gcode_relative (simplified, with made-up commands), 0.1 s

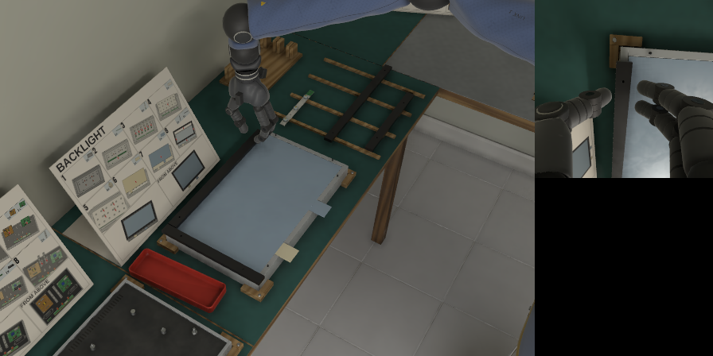R 973 -261 90, -7 0 -100, -100 -1 7, 33, tips 0 -28 176, 15 27 178, -15 27 178. Base. Camera 241 809 1304, 36 -57 -74, -84 -54 0

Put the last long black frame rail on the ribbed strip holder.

G91 G1 X0.1 Y0.4 Z-3.4 A0.0 B0.0 C0.0 S32.3
